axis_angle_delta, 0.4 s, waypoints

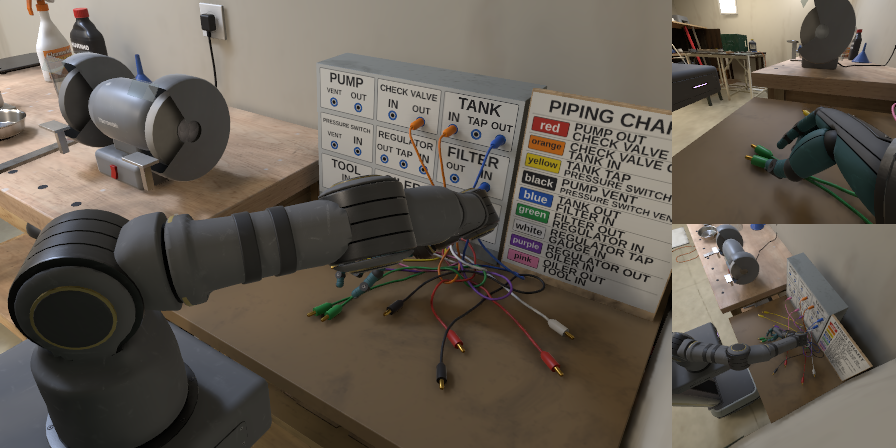R 429 -29 43, -69 15 -70, 11 99 10, 10, tips 13 24 105, 13 56 105, 5 37 63. Base. Camera -118 -407 550, 69 51 -51, 59 -81 -1

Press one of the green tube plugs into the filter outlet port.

position: -2.5 0.1 -3.1; rotation: -0.01 0.01 1.00 1.2; gripper: 0.8; thumb: -0.1 0.0 0.0; index: 0.0 -0.1 0.0; middle: 0.0 0.0 -0.1
base: 0.0 0.0 0.0
